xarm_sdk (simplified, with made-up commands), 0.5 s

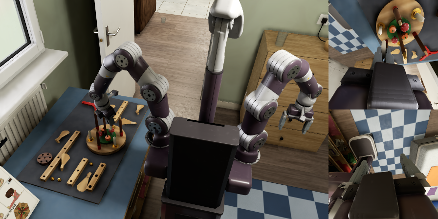R 229 -377 308, 0 0 -100, 0 -100 0, 94. L 159 481 203, 20 -13 -97, 55 83 0, 12. Base. Camera -796 50 1166, 75 13 -65, 21 -98 5
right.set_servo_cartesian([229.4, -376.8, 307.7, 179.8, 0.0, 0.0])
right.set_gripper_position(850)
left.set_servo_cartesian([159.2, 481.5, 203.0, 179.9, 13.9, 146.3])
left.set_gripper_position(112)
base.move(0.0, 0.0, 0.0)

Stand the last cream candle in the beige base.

right.set_servo_cartesian([229.7, -376.6, 307.7, 179.9, 0.0, 0.0])
left.set_servo_cartesian([257.4, 503.7, 202.3, 179.9, 14.8, 146.3])
left.set_gripper_position(2)
base.move(-0.2, 0.0, 0.0)
